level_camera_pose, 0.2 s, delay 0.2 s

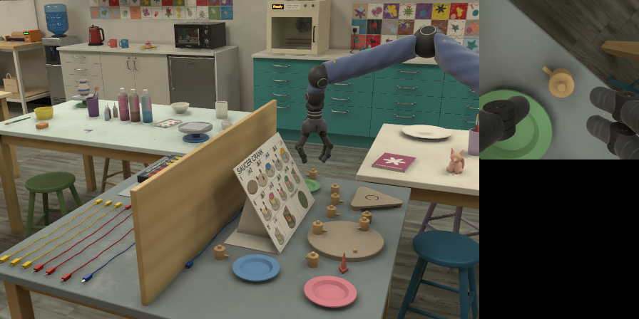R 299 688 1933, 1 100 0, 97 -1 24, 56, tips 0 -40 177, 15 38 178, -15 38 178. Base. Camera 786, -1 34 94, 100 2 0
R575672733501600500597499524056t500500500i500500500m500500500 B500500500

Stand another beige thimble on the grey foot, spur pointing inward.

R575672733500600500597500524050t500505500i500496500m500496500
